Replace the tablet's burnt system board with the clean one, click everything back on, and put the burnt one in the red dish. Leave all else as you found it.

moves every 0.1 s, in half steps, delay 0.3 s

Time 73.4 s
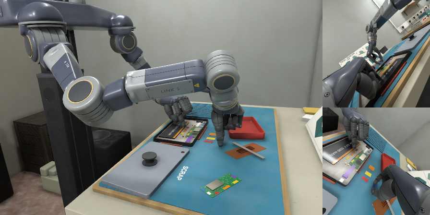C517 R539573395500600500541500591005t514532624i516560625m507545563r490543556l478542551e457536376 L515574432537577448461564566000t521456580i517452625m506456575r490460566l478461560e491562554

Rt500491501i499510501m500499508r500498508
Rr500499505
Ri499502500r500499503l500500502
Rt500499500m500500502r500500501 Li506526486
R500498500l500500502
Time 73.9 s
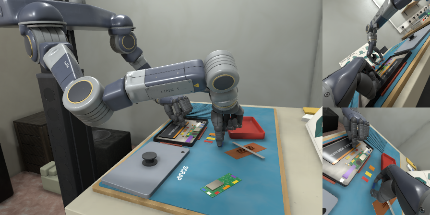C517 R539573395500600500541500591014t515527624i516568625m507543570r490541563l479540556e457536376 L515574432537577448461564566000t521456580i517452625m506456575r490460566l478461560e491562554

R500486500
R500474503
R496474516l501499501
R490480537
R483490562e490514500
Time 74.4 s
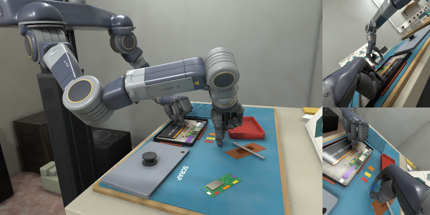C517 R539571395500600500541500591018t515524624i515570625m507543574r490540566l478540559e457536375 L515574432537577448461564566000t521456580i517452625m506456575r490460566l478461560e491562554

R478498582
R475500596
R473502602
R474500594
R478502582
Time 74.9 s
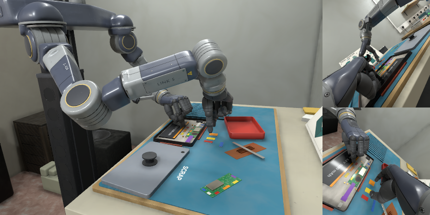C517 R534567411500600500541500591018t515524624i515570625m507543574r490540566l479539560e455538376 L515574432537577448461564566000t521456580i517452625m506456575r490460566l478461560e491562554

R485508558e503510510
R491514533 Li506526485
R495510514
hold
hold
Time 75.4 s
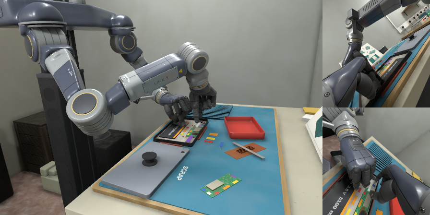C517 R528569433500600500541500591018t515524624i515570625m507543574r490540566l479539560e455545380 L515574432537577448461564566000t521456580i517452625m506456575r490460566l478461560e491562554

R501510498 Li506527485
R504520498
R502522497
R500516500
R500508500
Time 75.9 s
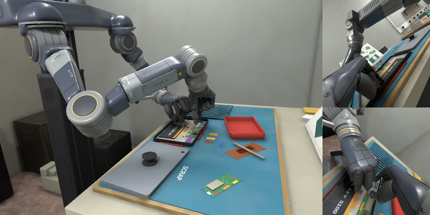C517 R528571434500600500541500591018t515524624i515570625m507543574r490540566l479539560e455546381 L515574432537577448461564566000t521456580i517452625m506456575r490460566l478461560e491562554

hold
Ri500501501
hold
Rt500504500i500498501
Rt501505499i501496499l500500499
Rt501514497i502488497m500500498r500500498l500500498
Rt502520494i503480494m500500497r500500497l501500497
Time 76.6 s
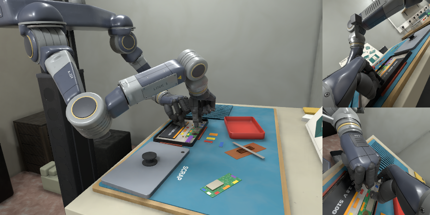C517 R529573433500600500541500591017t515524624i515569625m507543574r490540566l479539560e454547381 L515574432537577448461564566000t521456580i517452625m506456575r490460566l478461560e491562554

Rm500500497r500500497
Rt502519494i503480494m500500497r500500497l501501497
R498506499m500500497r500500497
R498498499m500500497r500500497l500500498
R498490499m500500497r500500497l500500498
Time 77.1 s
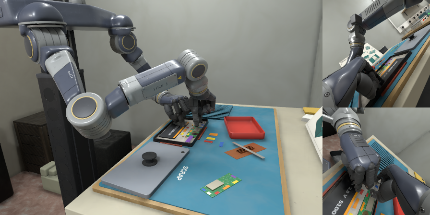C517 R529573434501600500541499591013t515528624i515567625m507543571r490540563l479539557e454547381 L515574432537577448461564566000t521456580i517452625m506456575r490460566l478461560e491562554

R498478499 Li506527484
R497474500m500500497r500501497l500501498
R500484500
hold
Rt501518495i502481494m500501498r500501499l500501499 Li506527484
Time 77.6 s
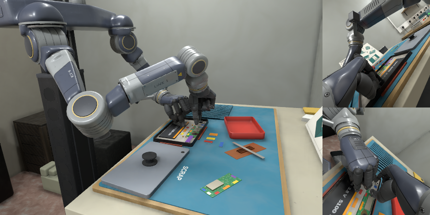C517 R529570433500600500541500591012t516528624i516567625m507543567r490540559l479540553e455546381 L515574432537577448461564566000t521456580i517452625m506456575r490460566l478461560e491562554

hold
Li506528484
Rt501516495i502484495m500501499r499501499l500501499
R499500502t501515496i502486496
Rt500513496i501488496r500502499 Li506527485
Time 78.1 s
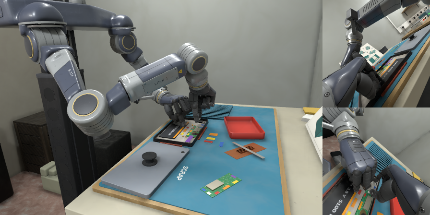C517 R529569433500600500541500591013t515527624i516566625m507544563r490541557l478541552e455545381 L515574432537577448461564566000t521456580i517452624m506456575r490460566l478461560e491562554

Rt500512497i501488497
Ri501489497r500501500
Rt501513497i502488497
Rt501512497
R507496500t501511497i502489497
R517486500t500510497i501490497
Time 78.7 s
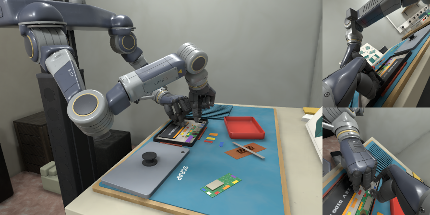C517 R528569434500600500541500591013t515527624i515566625m507545563r490543556l478542551e455545381 L515574432537577448461564566000t521456580i517452624m506456575r490460566l478461560e491562554

R536482499
R557492497
R561508497t501514496i502487496
R546524498t501517495i502484495 Li506526485
R526532499t502519495i503482495
